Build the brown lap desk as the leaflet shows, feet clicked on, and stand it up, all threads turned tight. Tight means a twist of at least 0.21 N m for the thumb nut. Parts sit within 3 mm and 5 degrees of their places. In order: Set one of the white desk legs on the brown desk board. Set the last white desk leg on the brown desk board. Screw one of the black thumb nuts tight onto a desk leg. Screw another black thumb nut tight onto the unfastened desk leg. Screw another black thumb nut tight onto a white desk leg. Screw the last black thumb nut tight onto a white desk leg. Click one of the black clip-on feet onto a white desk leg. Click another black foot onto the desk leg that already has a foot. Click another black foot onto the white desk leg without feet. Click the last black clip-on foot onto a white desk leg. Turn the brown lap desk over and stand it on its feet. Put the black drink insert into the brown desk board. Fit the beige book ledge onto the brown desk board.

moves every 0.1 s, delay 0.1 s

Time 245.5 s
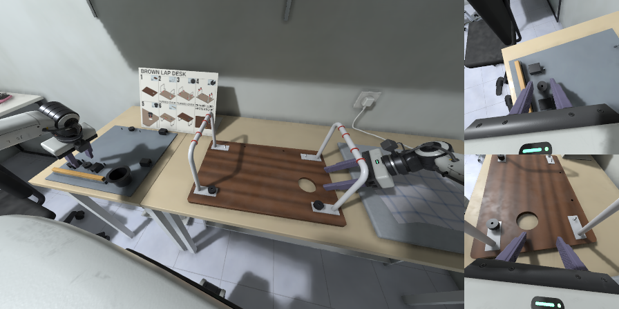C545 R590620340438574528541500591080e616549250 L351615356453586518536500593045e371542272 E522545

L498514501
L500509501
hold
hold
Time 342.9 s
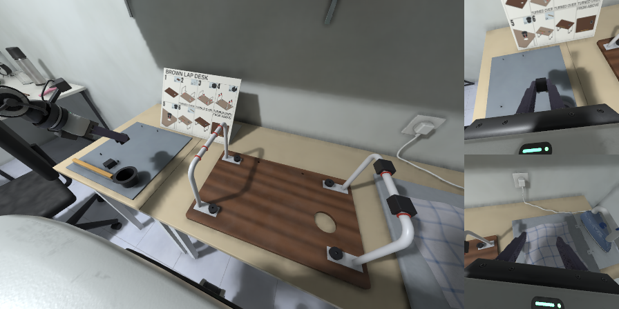C545 R649558281544576548574500432080e630534179 L404588362524579556591501459027e367536252 E522545

L555482495500499499500
L554482495500499499500
L554483494
L554483495500499499500
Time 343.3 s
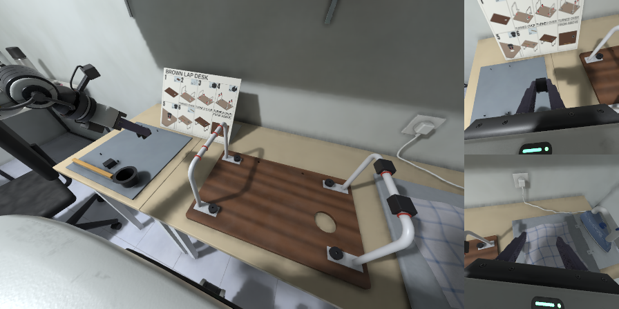C545 R649558281544576548574500432080e630534179 L431579360524579557592500461027e369536265 E522545

L555482495500498499500
L555482495
L554482495500499500500
L554482494500499500500
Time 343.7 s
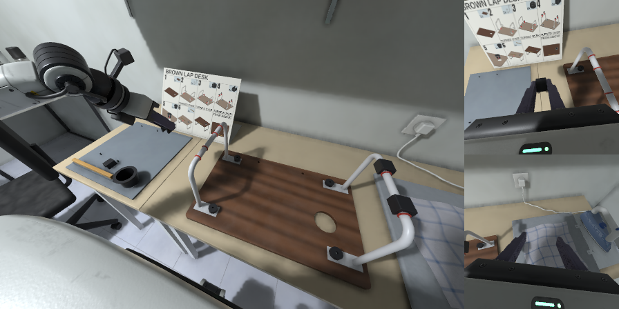C545 R649558281544576548574500432080e630534179 L455571357523579557593500463027e377535286 E522545

L554482494500499499500e537491549
L554484495500499499500e542487546
L551487495500499500500e544487541
L545493495500499500500
